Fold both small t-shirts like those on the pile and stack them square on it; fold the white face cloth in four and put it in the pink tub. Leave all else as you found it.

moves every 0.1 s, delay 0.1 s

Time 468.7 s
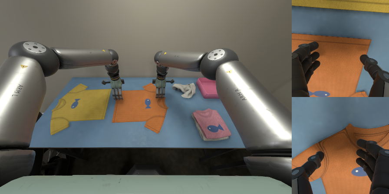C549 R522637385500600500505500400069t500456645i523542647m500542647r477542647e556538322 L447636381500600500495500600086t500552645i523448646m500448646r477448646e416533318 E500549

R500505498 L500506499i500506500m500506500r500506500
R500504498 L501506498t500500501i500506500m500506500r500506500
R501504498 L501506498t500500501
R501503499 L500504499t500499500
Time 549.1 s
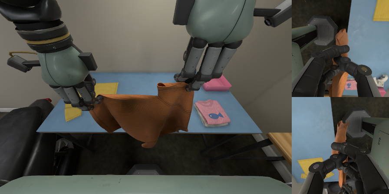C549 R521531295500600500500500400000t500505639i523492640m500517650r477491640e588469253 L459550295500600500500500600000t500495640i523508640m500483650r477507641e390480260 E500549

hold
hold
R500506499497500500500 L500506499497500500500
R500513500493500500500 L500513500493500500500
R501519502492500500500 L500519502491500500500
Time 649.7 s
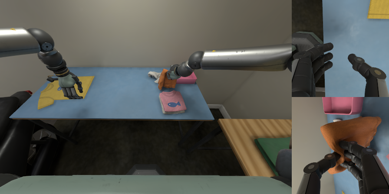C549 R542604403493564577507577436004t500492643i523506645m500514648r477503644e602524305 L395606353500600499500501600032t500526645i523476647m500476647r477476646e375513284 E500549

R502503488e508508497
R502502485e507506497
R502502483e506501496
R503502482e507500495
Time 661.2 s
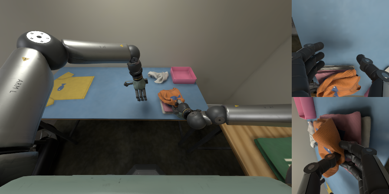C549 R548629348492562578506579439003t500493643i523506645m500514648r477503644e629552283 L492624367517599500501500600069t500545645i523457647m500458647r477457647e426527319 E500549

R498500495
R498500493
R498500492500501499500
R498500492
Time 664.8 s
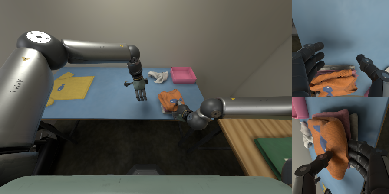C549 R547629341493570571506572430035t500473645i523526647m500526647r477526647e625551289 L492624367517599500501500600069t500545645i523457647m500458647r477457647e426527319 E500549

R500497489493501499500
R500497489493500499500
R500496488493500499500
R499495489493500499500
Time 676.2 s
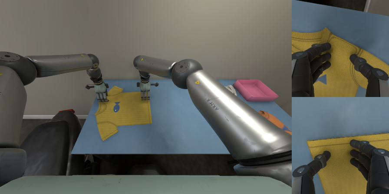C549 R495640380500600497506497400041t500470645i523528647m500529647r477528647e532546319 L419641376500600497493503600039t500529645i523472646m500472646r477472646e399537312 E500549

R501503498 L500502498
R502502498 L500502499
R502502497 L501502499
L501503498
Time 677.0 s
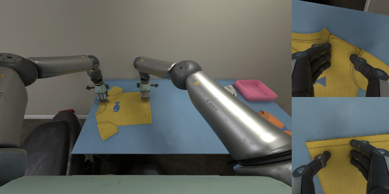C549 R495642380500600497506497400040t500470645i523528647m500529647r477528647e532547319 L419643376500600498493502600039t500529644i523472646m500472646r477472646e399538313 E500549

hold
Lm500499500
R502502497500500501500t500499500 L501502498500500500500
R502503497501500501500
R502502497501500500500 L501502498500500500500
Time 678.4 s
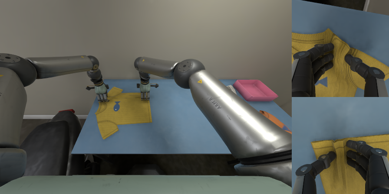C549 R495642380500600499506499400018t500484641i523520645m500520645r477520645e534546320 L419643376500600498493502600019t500516641i523480645m500480645r477479645e398538312 E500549

Rt500505500 Lt500494499i500505500m500505500r500505500
Rt500500502i500497501m500497501r500497501 L501501499t500499501
R501501498t500497503i500500501m500500501r500500501 L501502499t500503503i500501501m500501501r500501501
R501502499t500496503i500500502 Lt500505503i500499501m500499501r500499501
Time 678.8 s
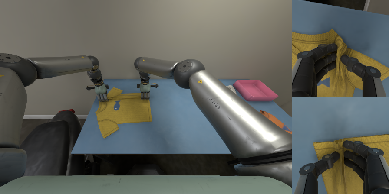C549 R495642379500600499506499400008t500489641i523515644m500515645r477515644e534546320 L419643376500600498493502600007t500510640i523485645m500485645r477485645e398538312 E500549

Rt500496502i500501501m500501501r500501501
Rt500496502 Lt500504502i500499501m500499501r500499501
Rt500496502i500501501r500501501 Lt500504502i500498501r500498501
Ri500501501m500501501r500501501 Lm500499501
Rt500496501i500502501r500502501 Lt500504502i500498501m500498501r500498501
Rt500498502i500501501m500501501r500501501 Lt500503502i500500501m500500501r500499501
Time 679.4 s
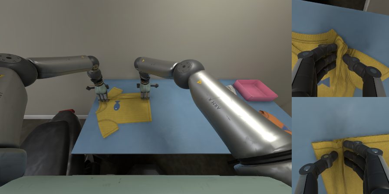C549 R495642380500600499506499400012t500485643i523515645m500515645r477515645e534546320 L419643376500600498493502600012t500514643i523484645m500485645r477484645e398538313 E500549

R501503498t500500501 Li500498501m500498501r500498501
R501502498t500506499i500498500m500498500r500497500 Lt500496499i500502500m500502500r500501500
Rt500512495i500494498m500494498r500494498 Lt500490496i500505499m500505499r500505499
Rt500513494i500493498m500493498r500493498 L501502498t500487494i500507498m500507498r500507498
Rt500511495i500494498m500493498r500494498 Lt500489495i500506498m500507498
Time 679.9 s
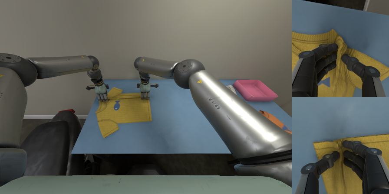C549 R495642380500600499506499400003t500492641i523512645m500512645r477512645e534546320 L419643376500600498493502600005t500509642i523487645m500487645r477486645e398538313 E500549

Rt500507497i500496499r500496499 Lt500492497i500505499r500505499
R502502499i500497500 L500502499
Rm500494499r500497500 Lm500506499
Rt500507498i500498500 Lt500493497i500503499m500507498r500503499
Rm500493499 Lt500492497i500503499
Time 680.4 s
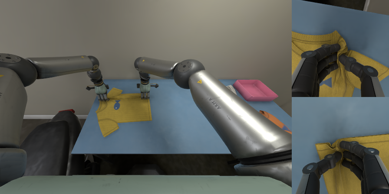C549 R495642380500600499506499400000t500494641i523507644m500512645r477508644e534546320 L419643376500600498493502600000t500506641i523491644m500488645r477491644e398538312 E500549

Rt500508497i500498499r500497499
Ri500497499m500492498 Li500503499
Rt500508496r500497499 Li500503499m500508498
hold
Lr500503499
Rt500509496 L501503499
L501502499t500492496i500503499
R502500498m500491498 L501500499
R502497498i500498500r500497499 L501496499501501500500
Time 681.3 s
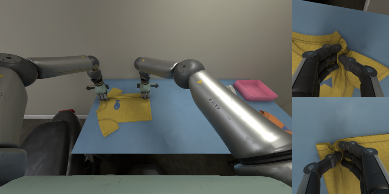C549 R495642380500600499506499400000t500495642i523506643m500512645r477506644e534546320 L419643376500600498493502600000t500505641i523493644m500487646r477492644e398538313 E500549

R502493499501500500500 L501492499
R502489498i500498500 L501489499t500492496m500509497
R502486498t500509496m500490497 L502486498r500503500
R502485498i500498500r500497500 L502484499
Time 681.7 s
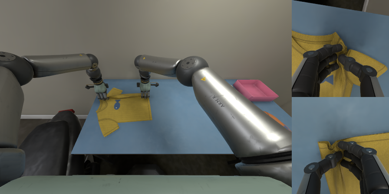C549 R495639379500600499506499400000t500495642i523504644m500513647r477505644e536544320 L419640376500600499494501600000t500504641i523495643m500487646r477492644e397536311 E500549

R502484498 L501484499
R502485498t500510495m500489496r500497499 L502484499501500500500t500492496i500501500m500510497
R502484499m500488496r500497499 L502484499
R502483499501500500500i500499500 L501483499
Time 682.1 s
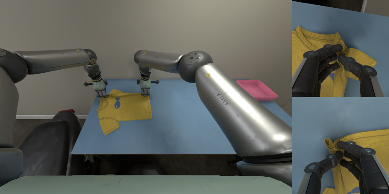C549 R495632379500600500506500400000t500496642i523503644m500513647r477504644e537540320 L420633376500600500494500600000t500504641i523495643m500487646r477493644e396533310 E500549

R502483498 L502482500i500501500r500503499
R503483498 L503482500501501500500
R503483499502501500500t500510495i500499499 L502483500502501501500
R503483499503501500500 L502483501503500501500t500491497i500501500
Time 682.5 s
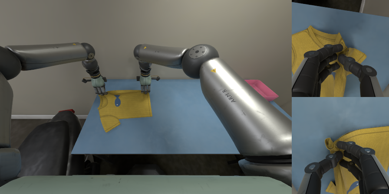C549 R496625380500600501506501400000t500496642i523502644m500513647r477503644e539535319 L420626376500600501495499600000t500504641i523496643m500487647r477494644e396529309 E500549

R504481500503501500500r500497499 L503481501503500500500t500491496m500511496
R505480501503501500500m500487496 L504479502503501500500
R504479501504500500500 L504479502504501500500i500502500m500512496r500503499
R505479502504500500500 L504478503504500500500
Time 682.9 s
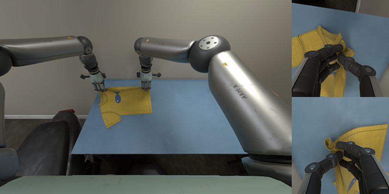C549 R497617381500600506505506400000t500496642i523501643m500513647r477503644e543529319 L421618378500600506496494600000t500503642i523496644m500486647r477494644e395525307 E500549

R505478503503501500500 L505478504503500500500t500491496
R505477503503501500500t500511495i500499500 L506477505503501500500r500504499
R506477504504500500500 L505477505504501500500e506488500
R507477504504500500500 L505477505504500501500t500490495m500513495
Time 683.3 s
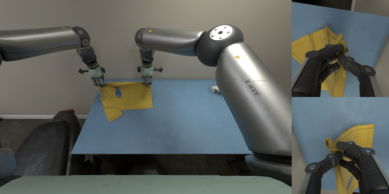C549 R499607383500599511504511401000t500496642i523501643m500513648r477503644e546523318 L423608380500599511496489599000t500503642i523498644m500486647r477495645e394521305 E500549

R507477504503501500500t500511494m500486495r500497499 L506477505503500501500
R506477505503501501500 L507477506503501500500i500501500
R506478506503500501500 L506478507504501500500
R507478506504500500500i500499500 L506478507504500500500
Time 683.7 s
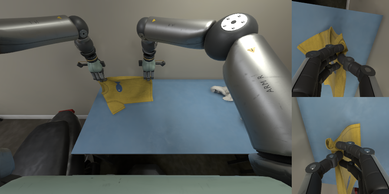C549 R501598386500599516503516401000t500496643i523500643m500513648r477502644e548518317 L425599384500599516497484599000t500503642i523498644m500486647r477495645e396516304 E500549

R507479506504501500500 L506478507503500500500
R506480506503501500500e495488494 L506479507503501500500
R506481506503500500500e495486493 L506480507504501500500
R505481506504500500500 L505481507504500500500
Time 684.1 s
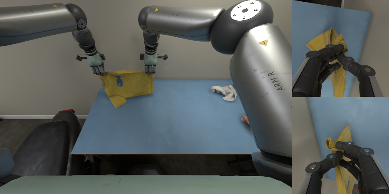C549 R503589389500598521503521402000t500496643i523500643m500513648r477502644e549513314 L428590388500598521498479598000t500503642i523498644m500486647r477495645e398512304 E500549

R506483506504501500500 L505483507504500500500
R506485506504501500500 L505484508504500500500
R506485507503500500500 L505485509503500501500
R505485508503500500500 L505485510503501501500
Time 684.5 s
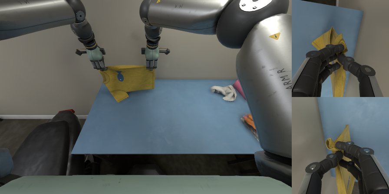C549 R505582393500596527502527404000t500496643i523500643m500513648r477502644e549508312 L429583392500596527498473596000t500503642i523498644m500486647r477495645e400510303 E500549

R505486509503501500500 L505486510503501500500
R506487511503501500500 L505486511504500500500
R506487512504500500500 L505486513504500500500
R506486513504500500500 L505486514503500500500
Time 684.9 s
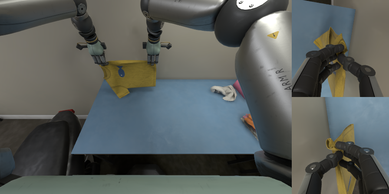C549 R507576398501595531501531405000t500496643i523500643m500513648r477502644e547507312 L431577397500595532499468595000t500503642i523498644m500486647r477495645e404508304 E500549

R506487513504500501500 L506487514503500500500
R505487514503500501500 L505487515504500501500
R506488514503500500500 L505488514504500501500
R505489512504500500500 L504488514503500500500
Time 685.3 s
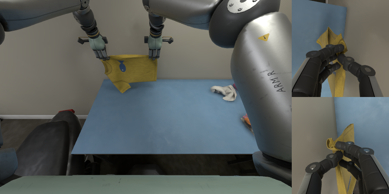C549 R509571405500594535501535406000t500496643i523500643m500513648r477502644e544508311 L433571404499593536499464593000t500503642i523498644m500486647r477495645e410507306 E500549

R505490511504501500500 L504489513503501500500
R505491510503501500500 L505490511504501500500
R504492509503500500500 L504491510504500500500
R503492508504500500500 L503492508503500500500
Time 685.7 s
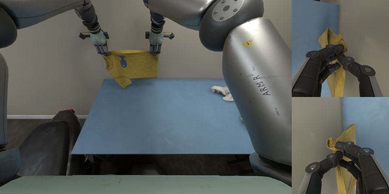C549 R510567411500592540500540408000t500496643i523500643m500513648r477502644e539510311 L435567411500591540500460591000t500503642i523498644m500486647r477495645e415507308 E500549

R504494506504501500500 L503494506503500500500
R504495503503501500500 L502495504503500500500
R503497500 L502497501
L501498499
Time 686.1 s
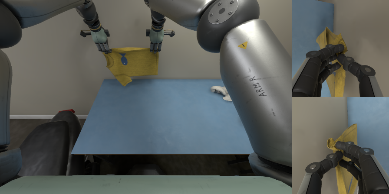C549 R511564414501590544500544410000t500496643i523500643m500513648r477502644e538510311 L435565414500590544500456590000t500503642i523498644m500486647r477495645e417507309 E500549

hold
hold
hold
hold
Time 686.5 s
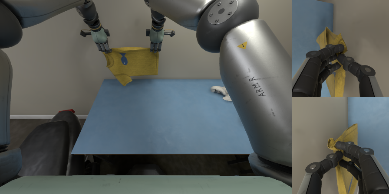C549 R511564414501590544500544410000t500496643i523500643m500513648r477502644e538510311 L436565414500590544500456590000t500503642i523498644m500486647r477495645e418507309 E500549

R502500497
R502500496 L501499497
hold
hold
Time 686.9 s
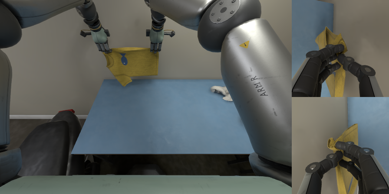C549 R511564414501590544500544410000t500496643i523500643m500513648r477502644e539510311 L436565414500590544500456590000t500503642i523498644m500486647r477495645e417507309 E500549

hold
hold
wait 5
R502502495 L500501496
R502504493 L500503493
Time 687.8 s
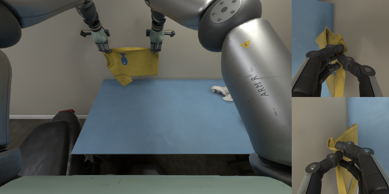C549 R511564414501590544500544410000t500496643i523500643m500513648r477502644e539510311 L436565414500590544500456590000t500503642i523498644m500486647r477495645e417507309 E500549

R503505491500500501500 L500504491
R502506488 L501505489
R502507487 L501507488
R501507486 L501507487
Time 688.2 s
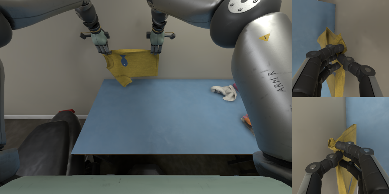C549 R511567411500590544500544410000t500496643i523500643m500513648r477502644e546507311 L435567411500590544500456590000t500503642i523498644m500486647r477495645e412507307 E500549

R501506484 L500506485
R501506482 L500506482501500500500e485498493
R501506479501500500500e521500500 L501506479
R501506477 L501506477
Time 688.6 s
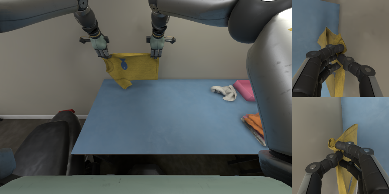C549 R511570405500590544500544410000t500496643i523500643m500513648r477502644e554505310 L435571405500590545500455590000t500503642i523498644m500486647r477495645e405506304 E500549

R502508476 L501508477
R501508478501500501500 L501508478501500500500
R501510478 L500510478
R501511479501500500500 L501511479501500500500
